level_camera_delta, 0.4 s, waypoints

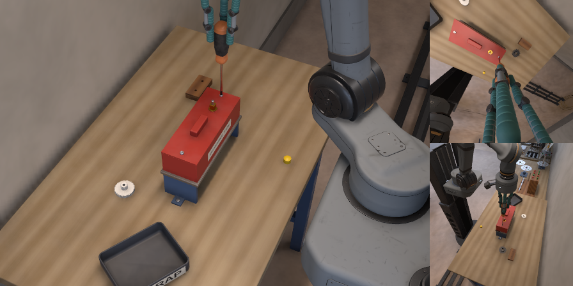R 16 745 981, 0 100 0, -75 -1 66, 31. Base. Camera 1059, 0 74 67, 100 0 0

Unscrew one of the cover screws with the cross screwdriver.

R501498499500467500489 B500500500
